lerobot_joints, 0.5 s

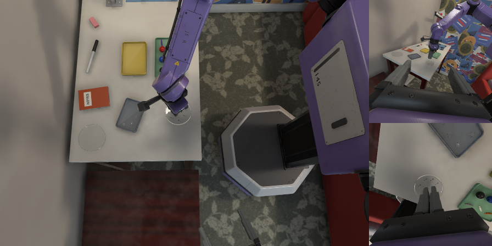R joints 116 15 40 97 102 56 13, 491 -89 59, 1 2 -100, 53 -85 -1, 7. L joints 120 112 42 122 -5 -63 102, 391 260 209, 32 -94 -14, -94 -33 4, 94. Torso joints 740. Camera 473 168 916, -2 -23 -97, -100 8 0
{"right_j1.pos": 115.6, "right_j2.pos": 15.3, "right_j3.pos": 40.2, "right_j4.pos": 96.8, "right_j5.pos": 102.4, "right_j6.pos": 55.5, "right_j7.pos": 13.2, "right_grip.pos": 8, "left_j1.pos": 119.7, "left_j2.pos": 111.7, "left_j3.pos": 42.0, "left_j4.pos": 122.2, "left_j5.pos": -5.1, "left_j6.pos": -62.6, "left_j7.pos": 101.8, "left_grip.pos": 100, "t1.pos": 739.9}

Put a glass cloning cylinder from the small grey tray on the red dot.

{"right_j1.pos": 112.6, "right_j2.pos": 11.3, "right_j3.pos": 40.4, "right_j4.pos": 92.2, "right_j5.pos": 105.4, "right_j6.pos": 63.3, "right_j7.pos": 9.5, "right_grip.pos": 5, "left_j1.pos": 119.7, "left_j2.pos": 111.7, "left_j3.pos": 42.0, "left_j4.pos": 122.2, "left_j5.pos": -5.1, "left_j6.pos": -62.7, "left_j7.pos": 101.8, "left_grip.pos": 100, "t1.pos": 739.9}
